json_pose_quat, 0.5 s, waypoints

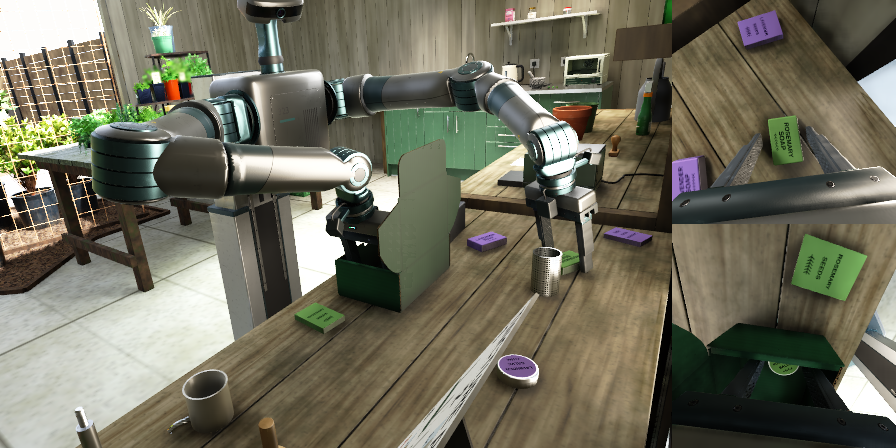R 478 -206 22, 0 26 -97, -100 0 0, 67. L 773 73 20, 12 23 -97, 88 -47 0, 80. Base. Camera 941 -881 449, -60 73 -34, 79 61 -9
{"right": {"position": [0.478, -0.206, 0.022], "rotation": [0.093, -0.702, 0.700, 0.093], "gripper": 0.067}, "left": {"position": [0.773, 0.073, 0.020], "rotation": [0.068, -0.849, -0.512, -0.113], "gripper": 0.080}, "base": [0.000, 0.000, 0.000]}

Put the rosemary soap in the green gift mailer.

{"right": {"position": [0.478, -0.206, 0.023]}, "left": {"position": [0.774, 0.073, 0.020], "rotation": [0.068, -0.849, -0.511, -0.112], "gripper": 0.023}}
